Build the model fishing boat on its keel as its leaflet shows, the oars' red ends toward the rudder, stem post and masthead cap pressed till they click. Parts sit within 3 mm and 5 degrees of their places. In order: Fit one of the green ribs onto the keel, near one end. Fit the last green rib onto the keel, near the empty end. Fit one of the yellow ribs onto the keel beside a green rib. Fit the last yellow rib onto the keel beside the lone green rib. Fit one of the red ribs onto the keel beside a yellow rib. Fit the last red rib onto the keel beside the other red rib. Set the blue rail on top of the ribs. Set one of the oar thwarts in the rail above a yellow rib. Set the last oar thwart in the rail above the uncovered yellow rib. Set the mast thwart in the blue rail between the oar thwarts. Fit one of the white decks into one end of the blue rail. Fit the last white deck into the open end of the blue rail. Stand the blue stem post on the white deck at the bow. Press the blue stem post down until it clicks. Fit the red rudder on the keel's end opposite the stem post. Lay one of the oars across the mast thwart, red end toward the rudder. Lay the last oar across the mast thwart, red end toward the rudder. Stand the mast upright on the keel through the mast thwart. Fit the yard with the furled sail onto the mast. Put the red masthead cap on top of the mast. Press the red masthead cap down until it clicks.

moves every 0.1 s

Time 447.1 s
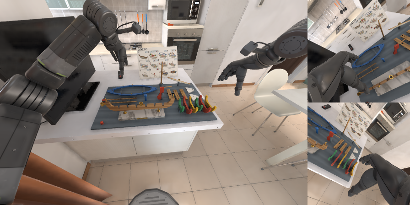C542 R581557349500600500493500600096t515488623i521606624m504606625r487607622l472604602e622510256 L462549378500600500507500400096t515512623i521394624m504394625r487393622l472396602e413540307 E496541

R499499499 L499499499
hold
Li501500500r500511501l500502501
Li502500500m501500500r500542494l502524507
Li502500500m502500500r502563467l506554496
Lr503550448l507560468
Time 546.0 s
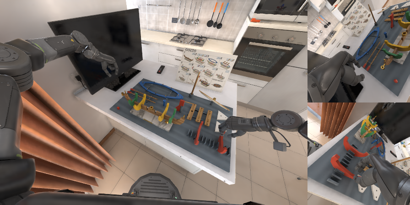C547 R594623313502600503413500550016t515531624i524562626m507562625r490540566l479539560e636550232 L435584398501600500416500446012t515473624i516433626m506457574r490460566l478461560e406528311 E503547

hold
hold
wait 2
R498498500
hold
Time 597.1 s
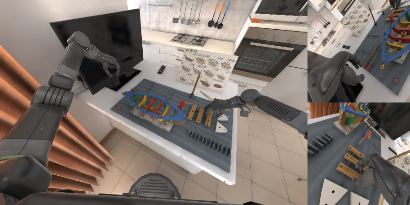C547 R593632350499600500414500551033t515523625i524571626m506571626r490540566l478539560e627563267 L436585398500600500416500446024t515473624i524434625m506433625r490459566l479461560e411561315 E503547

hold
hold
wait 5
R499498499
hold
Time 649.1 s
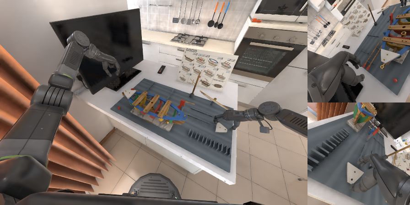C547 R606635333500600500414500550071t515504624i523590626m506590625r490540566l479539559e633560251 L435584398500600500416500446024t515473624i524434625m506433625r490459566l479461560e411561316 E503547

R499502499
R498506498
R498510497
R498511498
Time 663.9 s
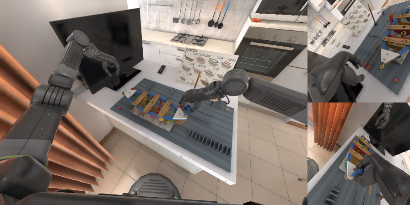C547 R540595332500600501414500550009t515533624i524556625m506557625r490542559l478540554e625553276 L436584398500600500416500446024t515473624i524434625m506433625r490459566l479461560e411560316 E503547

hold
hold
Rt501506498m500497499
hold
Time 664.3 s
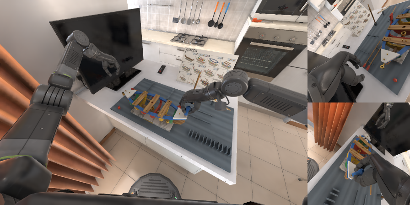C547 R540595331500600500414500550009t515533624i524556625m507557625r490542559l478540554e625553275 L436584398500600500416500446024t515473624i524434625m506433625r490459566l479461560e411560315 E503547

hold
R499501500500500499500
R498504500499500498500
R499505499
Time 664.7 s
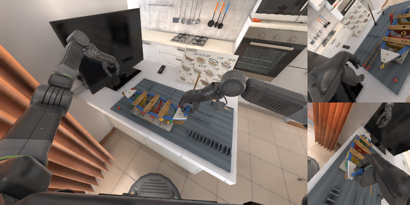C547 R540596332501600499414502550009t515533624i524556625m507558625r490542559l478540554e624553276 L436584398500600500416500446024t515473624i524434625m506433625r490459566l479461560e411560316 E503547

R500505498500500499500
R500504498
R500504499
R500502499
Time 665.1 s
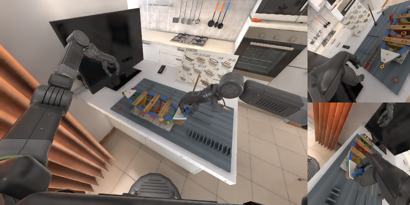C547 R540599332502600500414502550009t515533624i524556625m507558625r490542559l478540554e624554276 L436584398500600500416500446024t515473624i524434625m506433625r490459566l479461560e411560315 E503547

hold
hold
hold
hold
Rt501503500i500499500m500498500
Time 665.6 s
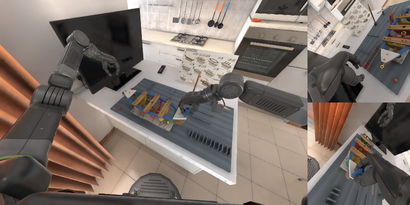C547 R540599332502600500414502550009t515533624i524556625m507558625r490542559l478540554e624554276 L436584398500600500416500446024t515473624i524434625m506433625r490459566l479461560e411560315 E503547

Rt500501500i500499500m500499500
Rt500499500i500501500m500501500
Rt500498500i500502500m500502500
Ri500503500m500503500
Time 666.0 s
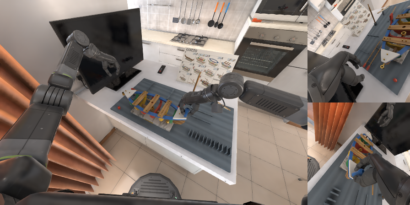C547 R540599332502600500414502550013t515531624i524558626m507559626r490542559l478540554e624554276 L436584398500600500416500446024t515473624i524434625m506433625r490459566l479461560e411560315 E503547

Rt500497500i500503500m500503500
Rt500492500i500511500m500509500r500500502l500500502
Rt500494500m500509500r500498503
Rr500498504
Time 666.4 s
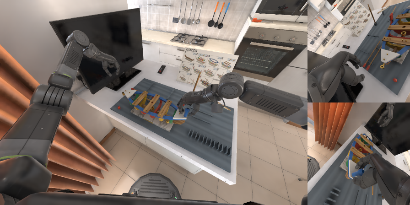C547 R540599332502600500414502550029t515524625i524568626m507568626r490541561l478540556e624554276 L436584398500600500416500446024t515473624i524434625m506433625r490459566l479461560e411560315 E503547

Rr500498503l500500502
Rr500500502
Rr500500502
Rl501500502
Rr500500502
hold
Rl500499501
hold
R500498499
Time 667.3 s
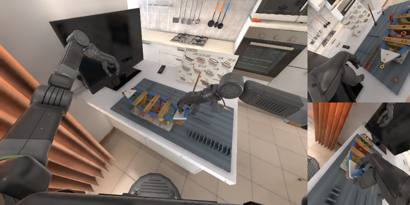C547 R540599332502600500414502550031t515524624i524570626m507570626r490540566l479539559e624554276 L436584398500600500416500446024t515473624i524434625m506433625r490459566l479461560e411560315 E503547

R500493499
R500485499
R500476499
R500472499t500503500i500496500m500497500
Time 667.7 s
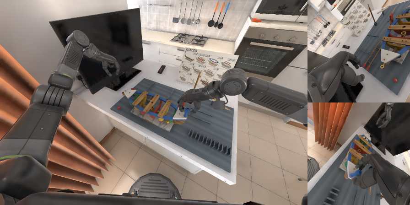C547 R540593332502600500414502550031t515524624i524570626m507570626r490540566l478539560e624553277 L436584398500600500416500446024t515473624i524434625m506433625r490459566l479461560e411560315 E503547

R501476499500500501500t500505500i500494500m500494500
R502485500500500502500t500505500i500494500
R502493500t500505500i500494500m500494500
Rt500504500i500494500m500494500
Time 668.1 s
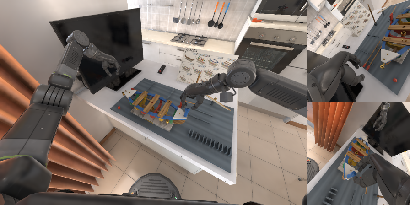C547 R541587332500600500414500550019t515529624i524563626m507563626r490540566l478539560e624551276 L436584398500600500416500446024t515473624i524434625m506433625r490459566l479461560e412560315 E503547

R500502498t500504500i500494500m500494500e501497499
R500505498t500505500i500493500m500494500
R500506498t499505500i500493500m500494500
R500505499t499505500i499493500m500494500
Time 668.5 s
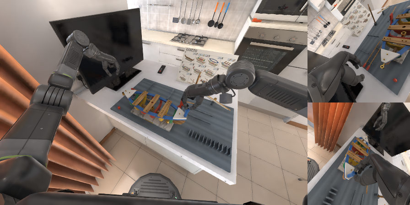C547 R541588332500600500414500550005t515535625i524555626m507555626r490540566l478539560e625550276 L436584398500600500416500446024t515473624i524434625m506433625r490459566l479461560e412560315 E503547

R500505499t500505500m500495499
R500506499t500503499i499497499m499498499
R501507498t501508497i499496498m499497498r500501498l501500499
R501508498l501500498
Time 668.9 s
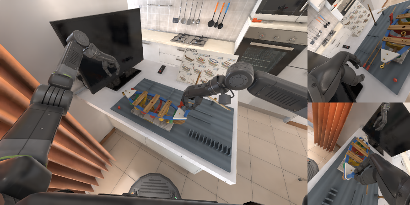C547 R541589332500600501414500550001t514535625i523549625m506552625r490540566l479539559e625551276 L436584398500600500416500446024t515473624i524434625m506433625r490459566l479461560e412560316 E503547

R501508498r500500497l500500497
Rr500500497
Rt502510497i500499499m500497499l500501498
hold
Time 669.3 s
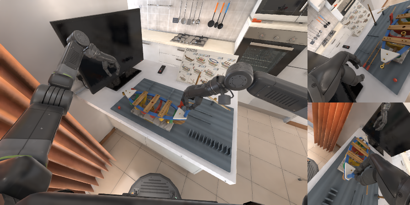C547 R541589332500600501414499550000t513536624i523547625m506551624r490540562l479540556e625551276 L436584398500600500416500446024t515473624i524434625m506433625r490459566l479461560e412560316 E503547

Rt503512497i499498499m500496499r500501498l500501498
hold
Rt503514496i499497499m500495498r500501498l500501498
Rt502509498i500499500m500496499r499501498
Rt502507498m500497499r499500499l501500500
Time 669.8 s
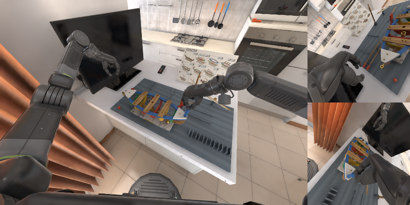C547 R541589333500600501414499550000t514538624i523547625m506551625r490542559l478541554e625551276 L436584398500600500416500446024t515473624i524434625m506433625r490459566l479461560e412560316 E503547

R501505498t502505498i500501500m500498499r500500501 L504498498500499500500t500497500i500501500m500501500
R501499498t502501499i501506501m500503500r500500502l501499502 L511495496t500494498i500503499m500503499r500500498l500499498
R503492498499501500500t501498500i502509501m500506500r500500502l501498503 L523496493500497500500t500498500i500501500m500501500r500501500l500499500
R504484499500502500500t501491501i502514502m500512501r500500502l500499502 L537501489500496500500t500501500r500500501
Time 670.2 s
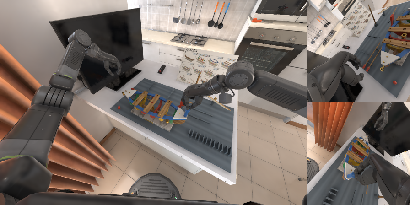C547 R541588332500600500414500551000t515539623i524551626m506554625r490541561l479540556e625550276 L440583397500600500417500444018t515469623i524436625m506435625r490460565l479461559e412562315 E503547

R511483501500505500500t500489501i500516500m500512501r500500502l500500502 L550508485500494500500t500503501r500500501l500500501
R522490503500511500500r500500502l500500502 L560511482500493500500
R537498508500518500500i499506499m500504500r500500502 L567512481500492499500
R549502511500524500500r500500502l500500502 L568512480500492499500e519518501
